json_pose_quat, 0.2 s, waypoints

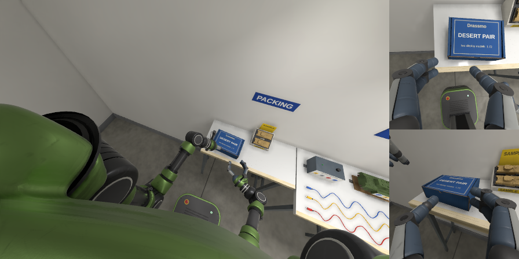R 452 -138 110, 92 36 -14, 36 -93 0, 60, tips 0 -39 146, 12 38 147, -12 38 147. L 502 48 180, 52 -10 -85, -19 -98 0, 60, tips 0 39 146, 12 -38 147, -12 -38 146. Base. Camera 97 24 964, 50 19 -84, 35 -94 0
{"right": {"position": [0.452, -0.138, 0.110], "rotation": [0.122, -0.742, -0.140, -0.644], "gripper": 0.060, "thumb": [0.000, -0.039, 0.146], "index": [0.012, 0.038, 0.147], "middle": [-0.012, 0.038, 0.147]}, "left": {"position": [0.502, 0.048, 0.180], "rotation": [0.025, 0.957, -0.091, 0.274], "gripper": 0.060, "thumb": [0.000, 0.039, 0.146], "index": [0.012, -0.038, 0.147], "middle": [-0.012, -0.038, 0.146]}, "base": [0.000, 0.000, 0.000]}

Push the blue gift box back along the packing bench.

{"done": true}
